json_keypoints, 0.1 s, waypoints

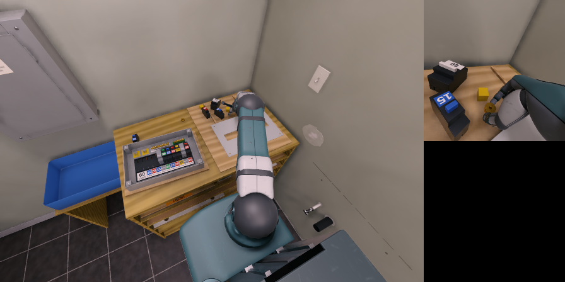R 732 -330 35, 29 21 -93, 58 -81 0, 10, tips 15 28 124, 16 63 125, 6 44 65. Base. Head -24 54. Camera 7 142 870, 54 -24 -81, -41 -91 0
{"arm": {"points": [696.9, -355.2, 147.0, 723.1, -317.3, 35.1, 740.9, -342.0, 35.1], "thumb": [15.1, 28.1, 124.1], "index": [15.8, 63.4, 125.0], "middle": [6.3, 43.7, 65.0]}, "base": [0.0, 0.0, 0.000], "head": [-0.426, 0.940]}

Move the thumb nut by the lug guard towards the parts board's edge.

{"arm": {"points": [696.7, -354.9, 163.9, 725.8, -321.3, 52.0, 737.5, -337.6, 52.0], "thumb": [15.5, 34.4, 123.0], "index": [16.6, 57.1, 123.3], "middle": [6.3, 44.7, 64.0]}, "base": [-0.1, 0.0, 0.000], "head": [-0.425, 0.940]}
